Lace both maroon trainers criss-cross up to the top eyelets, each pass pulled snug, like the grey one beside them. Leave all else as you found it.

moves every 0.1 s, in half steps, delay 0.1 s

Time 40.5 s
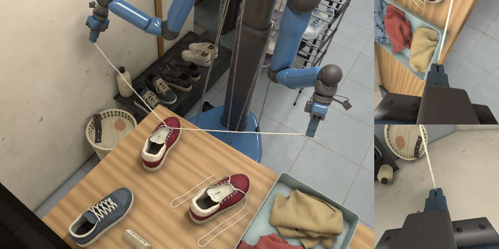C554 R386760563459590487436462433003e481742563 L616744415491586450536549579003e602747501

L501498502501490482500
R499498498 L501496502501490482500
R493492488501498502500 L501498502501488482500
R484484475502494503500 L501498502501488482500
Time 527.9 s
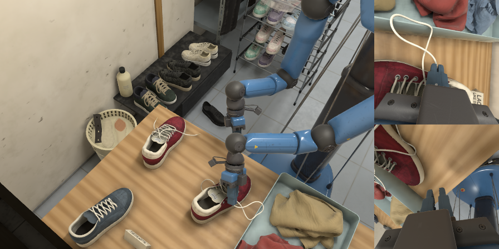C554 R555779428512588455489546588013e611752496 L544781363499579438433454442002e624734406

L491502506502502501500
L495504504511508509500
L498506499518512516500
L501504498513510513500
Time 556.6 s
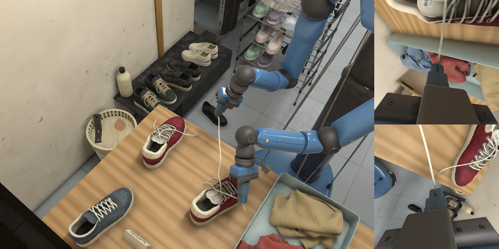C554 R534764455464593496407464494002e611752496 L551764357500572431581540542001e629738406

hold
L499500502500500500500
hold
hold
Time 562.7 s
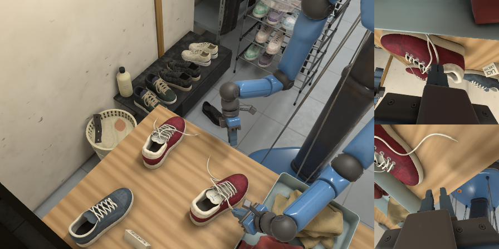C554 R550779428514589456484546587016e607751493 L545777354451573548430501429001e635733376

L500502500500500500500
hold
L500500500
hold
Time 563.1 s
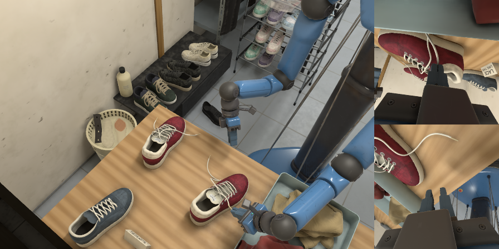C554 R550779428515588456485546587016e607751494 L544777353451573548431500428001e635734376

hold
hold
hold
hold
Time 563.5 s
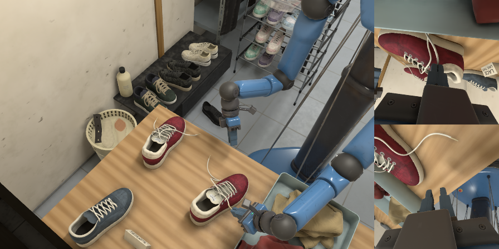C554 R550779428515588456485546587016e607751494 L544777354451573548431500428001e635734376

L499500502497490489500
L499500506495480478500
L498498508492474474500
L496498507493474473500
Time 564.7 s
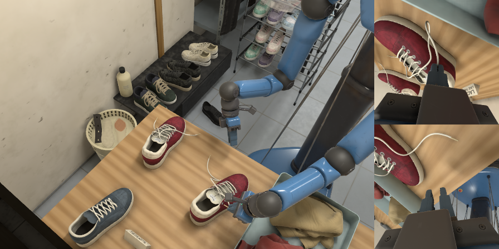C554 R550779428515588456485546587016e607751494 L543778356466589528457512410001e630733382

hold
L499498502
L497496505
L494498506
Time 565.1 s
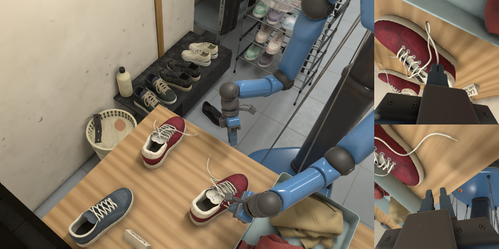C554 R550779428515588456485546587016e607751494 L542778356465589528457512410001e630733382

L494500506
L494500506
L492500505
L492502505
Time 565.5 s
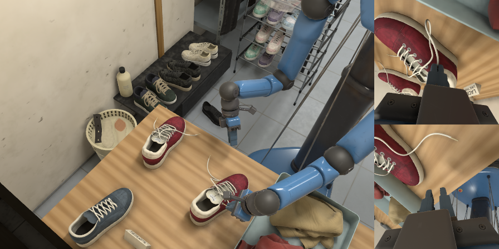C554 R550779428515588456485546587016e607751494 L541778358466589528457512410001e629733382

L492502505
L492502505504504505500
L495504501510512515500
L498504499510512518500
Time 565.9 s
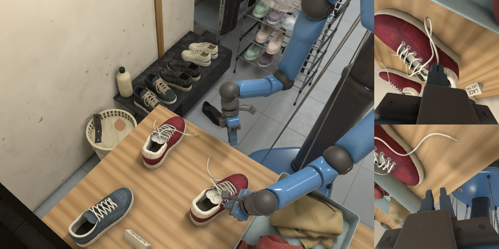C554 R550779428515588456485546587016e607751494 L539778359464588531454513412001e628732382

hold
hold
hold
hold
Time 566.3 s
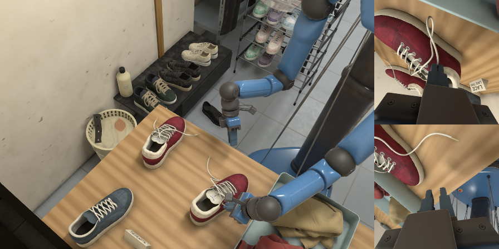C554 R550779428515588456485546587016e607751494 L539779359460584536450513414001e630733381

hold
hold
hold
hold
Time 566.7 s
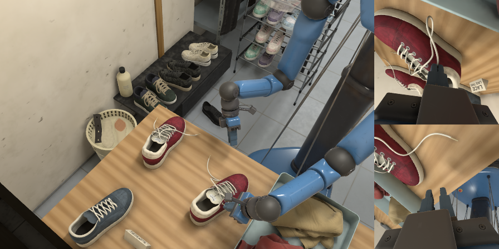C554 R550779428515588456485546587016e607751494 L539779359460584536450513414001e630733381

hold
hold
hold
hold
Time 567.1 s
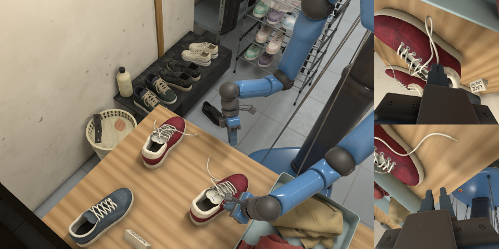C554 R550779428515588456485546587016e607751494 L539779359460584536450513414001e630733381

hold
hold
hold
hold
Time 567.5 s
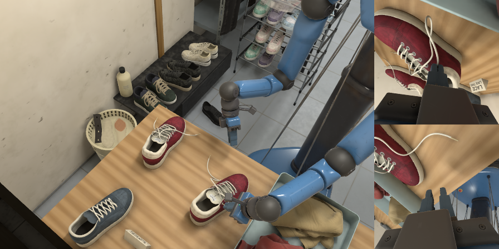C554 R550779428515588456485546587016e607751494 L539779359460584536450513414001e630733381

R491488488510512503500 L499500502504508512500
R479476473524528507500 L499502502510516522500
R465464453532540517500 L498506499513518524500
R457456436535538528497 L496506500515518525500
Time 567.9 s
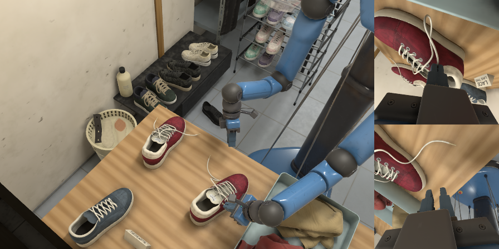C554 R546775422501595468499532595016e602750488 L539779359453576545441511420001e631733379

R463462422530502539500 L496502500515516525500
R475476417523458542497 L497502501513516524500
R488492427522432537500 L501500503513518524500
R495500439522424530500 L500498504513518524500
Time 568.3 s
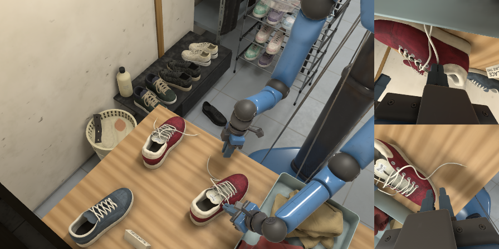C554 R540769407479596483479512597013e596747476 L538780359447563557431507428001e631731375

R498502445522422525500 L501498503513518524500
R500502446523422523500 L499498502512516523500
R501504444523422523500 L500500500508510514500
R501504444525422524500
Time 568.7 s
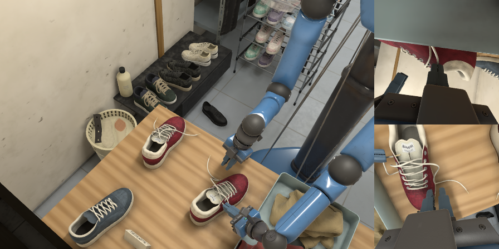C554 R539770394470594485428488568013e596744467 L538780360445547569422500438001e627724368

R500504446528422524500
R499502448528424524500
R499502448529424525500
R501504449530424523500
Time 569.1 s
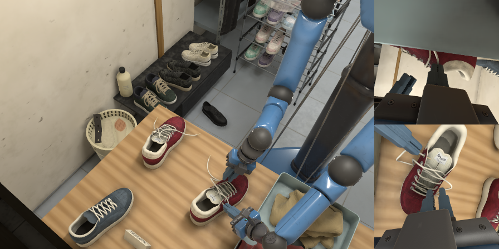C554 R539771382462591485408463513013e596741460 L538780359446547570421500438001e626722367

R502504447532424524500
R499504448532426524500
R499502455529436522500
R501500463524446519500 L500498500
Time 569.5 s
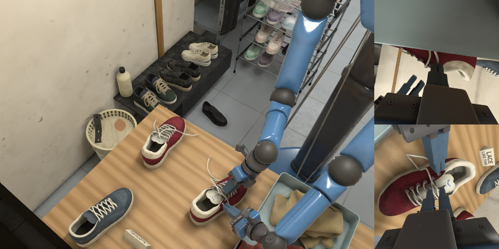C554 R539772369454587483429452448013e596737452 L538780359446547570421500438001e626722367

R501500475518462513500
R500500484511476509500
R500500493504488505500
hold
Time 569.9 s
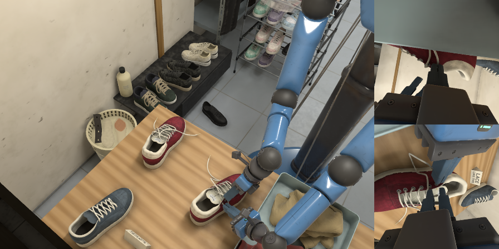C554 R539772365451585481445453431013e596735450 L538780359446547570421500438001e626722367

hold
hold
hold
R485502502504502505503
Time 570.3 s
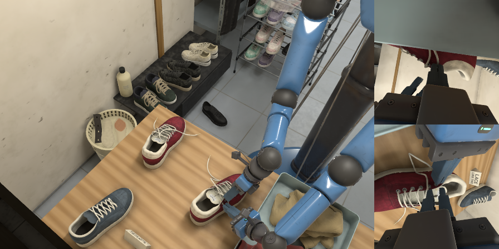C554 R539772365451585481445453431013e596736450 L538780359446547570421500438001e626722367

R469504505506504509500
R457504505510506511500
R456504504509506512500
R469510500506504509500
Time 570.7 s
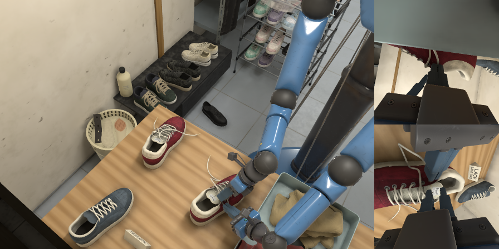C554 R531773366444582488446453430016e594733447 L538780359446547570421500438001e626722367

R488514497
R503514499
R512514507
R514512511
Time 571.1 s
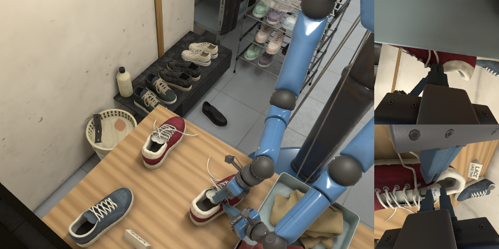C554 R530776366443581490447454429016e593732446 L538780359446547570421500438001e626722367

R512510512
R508506507
R503506502
R499508497
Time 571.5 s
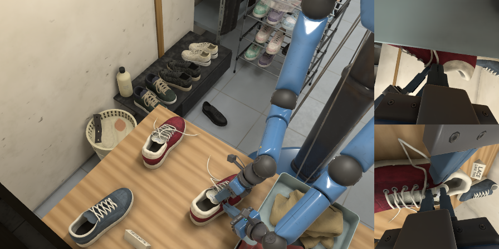C554 R532778368443581490447453430016e595734448 L538780359446547570421500438001e626722367

R496512495
R494508494
R496506495
hold
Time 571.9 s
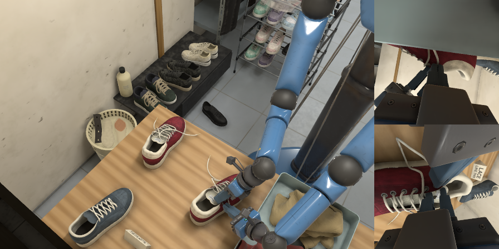C554 R531780367443581490447453429016e594733447 L538780359446547570421500438001e626722367

hold
R501502498500500500484
hold
hold
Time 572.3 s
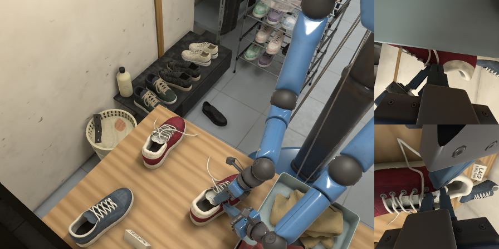C554 R531780367443581490447454429012e594733447 L538780359446547570421500438001e626722367

hold
hold
hold
hold
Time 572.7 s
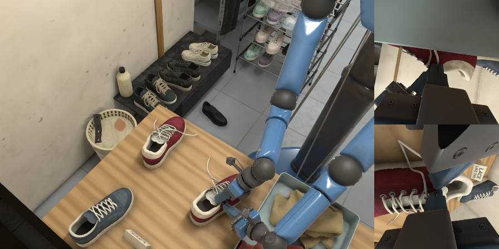C554 R531780367443581490447453429002e594733447 L538780359446547570421500438001e626722367

R500500500
hold
hold
hold
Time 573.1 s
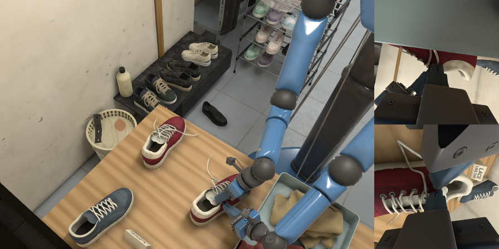C554 R531780367443581490447453429002e594733447 L538780359446547570421500438001e626722367

hold
L500500500500500500512
hold
hold
hold
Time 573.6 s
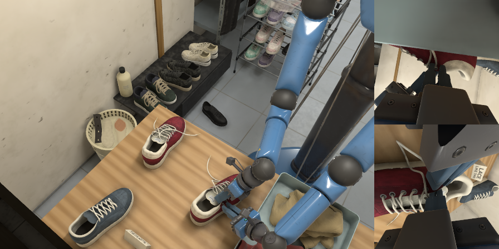C554 R531780367443581490447453429002e594733447 L538780359446547570421500438013e626722367

L501498498
R496500502 L505496496
R494498506501502503500 L507492492
R494496510506510509500 L510488487
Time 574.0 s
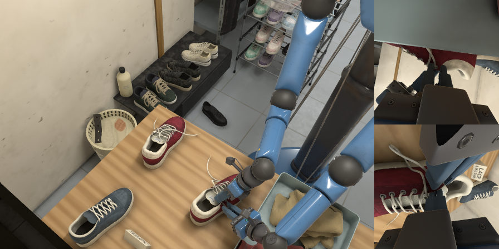C554 R530780367442581490447453430002e594733447 L538779358446547570421500438013e627722366

R494490513507514511500 L515482483
R497486512505510508500 L517476480
R500482516502506501500 L519476484496504500500
R499478525496514495500 L522482495482512499500
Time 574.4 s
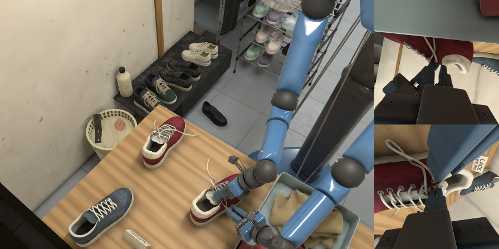C554 R529778369438578497444453432002e595732446 L541775355446547570421500439013e629724366

R495476535491518495500 L527490505466520494500
R487476541495510497500 L534492509455528489500
R479480546 L542492512447530487500
R473486549 L547492512443528486500
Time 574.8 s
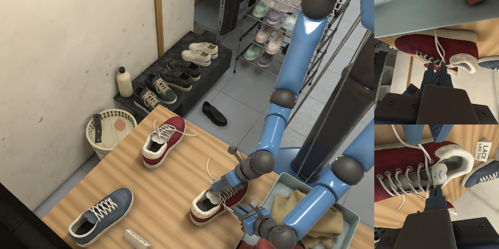C554 R527773377440580500437452439002e594735450 L548773355460568561412490454013e632729370

R466482552503502499500 L548494513440526487500
R463466557510506499500 L551494512437524488500
R459458568514510497500 L560494517438522490500
R451460585507510492500 L572498527441522497500
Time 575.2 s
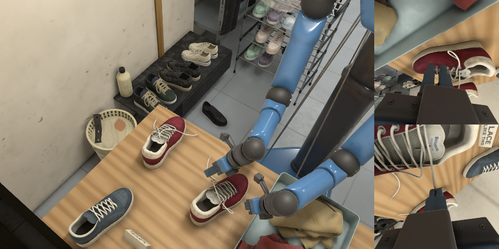C554 R520768389441580505435456438002e592737455 L559771358477593529404483478013e636737382

R445470598497506489500 L583508536452530506500
R445478602493504489500 L588518551475544515500
R452482595491504492500 L588528560495554523500
R463486573491502495500 L578532557507552527500
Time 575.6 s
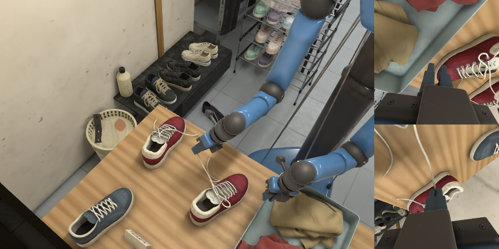C554 R507761413448585505428459443002e586741466 L580775369471595510406470515013e660750400

R472492551495500497500 L561528546511544528500
R477494538497500498500 L541520532508530521500
R482498529 L524512519504518512500
R491500515 L509504508
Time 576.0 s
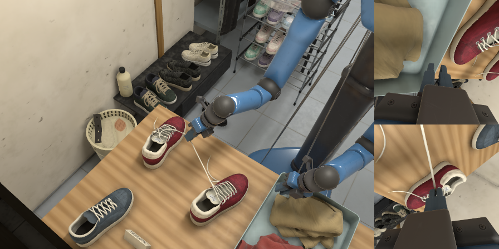C554 R502760422450586502428459445002e585742470 L590779376460589523418455534013e673752407

L502502504502502501500
hold
hold
R500498500
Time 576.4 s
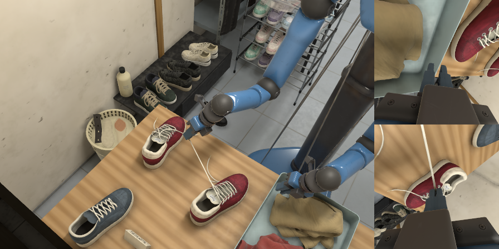C554 R501760423450586502428459445002e585742471 L590779377460588525419453536013e674752409

R505502499497506498500
R523510493487516490500
R545520488478530482500
R564530480469546474500
